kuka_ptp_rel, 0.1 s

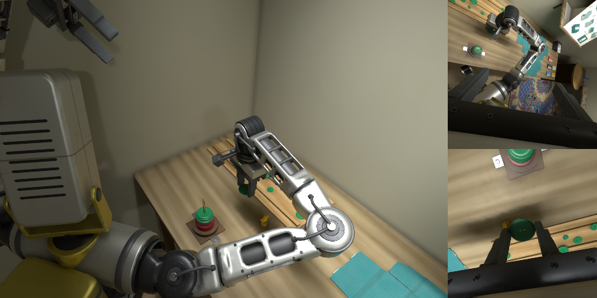R joints 121 64 -99 113 -70 103 -88, 372 -280 138, 0 -1 -100, 67 74 0, 42. L joints 157 7 -77 39 -25 102 -134, 226 -44 581, 1 -71 -70, -54 -60 59, 110. Torso joints 230. Base. Camera -181 -378 754, 73 22 -64, 29 -96 0

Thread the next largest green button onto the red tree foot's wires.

R: PTP_REL {A1 0.89, A2 -1.77, A3 1.52, A4 1.97, A5 2.30, A6 0.22, A7 2.41}
R: GRIP(36.4)
L: PTP_REL {A1 -0.03, A2 0.07, A3 0.00, A4 0.07, A5 0.00, A6 -0.02, A7 0.00}
